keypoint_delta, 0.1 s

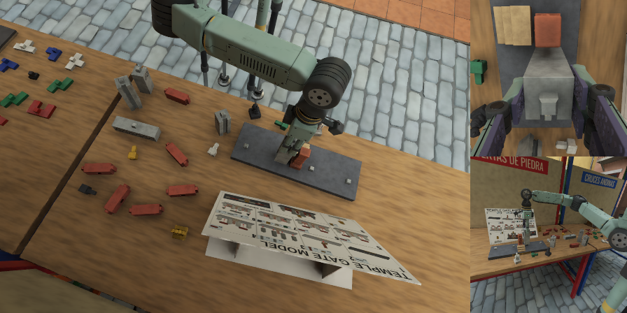R 182 605 284, 0 100 -1, -34 -1 -94, 40. Base. Camera 761, 4 93 36, 100 -5 0

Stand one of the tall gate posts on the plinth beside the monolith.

R500500500497500493503500509
